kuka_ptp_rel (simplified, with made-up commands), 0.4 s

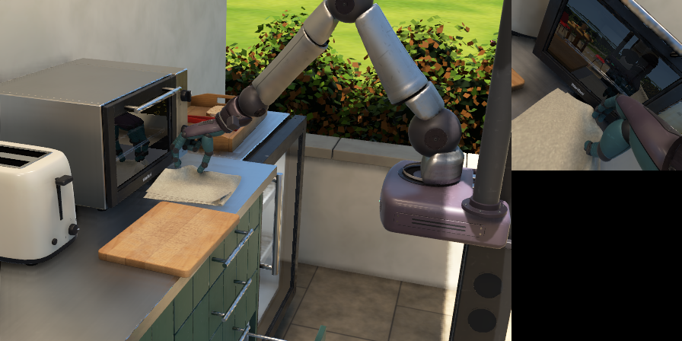R joints -5 37 -12 102 -58 -19 54, 653 14 959, 23 5 -97, 96 17 24, 44, tips 15 17 125, 24 76 126, 6 76 125, -10 41 66, -21 40 59. Torso joints 702. Camera 30 1467 1535, 27 -90 -35, -95 -30 3

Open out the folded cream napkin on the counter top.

PTP_REL {A1 13.99, A2 -2.30, A3 22.64, A4 -0.10, A5 -13.56, A6 20.76, A7 14.07}
GRIP(44.9)
SET_ring({ring_x 0.1, ring_y -1.0, ring_z -0.2})
SET_little({little_x -0.3, little_y -1.1, little_z -0.1})
SET_torso({t1 -2.0})
